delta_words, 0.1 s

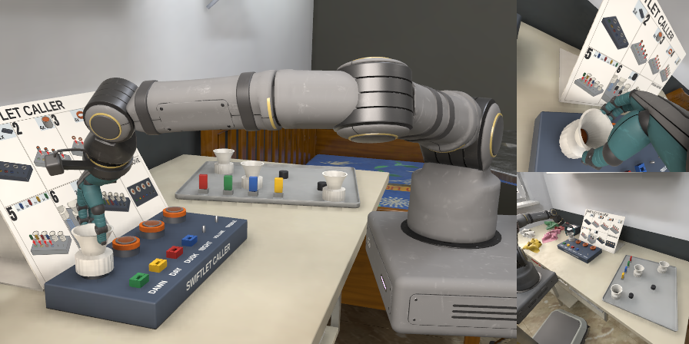R -237 288 782, 0 100 -2, -47 2 88, 47, tips 9 8 105, 20 69 106, 5 67 106. Base. Camera 395, 0 24 97, 100 -1 0

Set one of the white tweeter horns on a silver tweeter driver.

R left 1 up 3 tipaway 1 cw 18 open 1t503501500i500503500m500502499 B500500500
